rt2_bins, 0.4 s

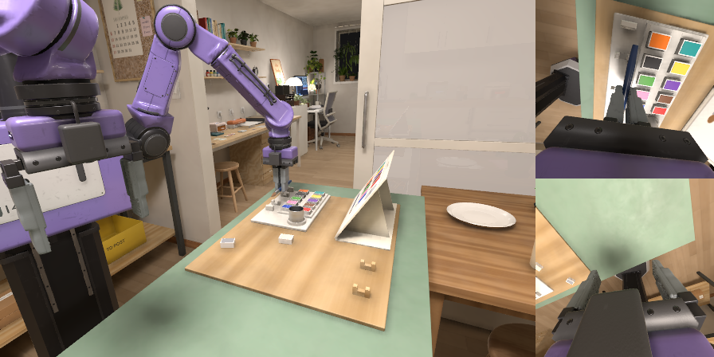R 489 -15 230, 0 0 -100, 0 -100 0, 94. L 308 529 71, 1 -1 -100, 96 28 1, 11. Base. Camera 846 -93 371, -66 69 -31, 73 68 -5

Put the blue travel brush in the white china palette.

0 128 128 128 128 128 128 0 121 134 118 128 128 128 236 128 128 128
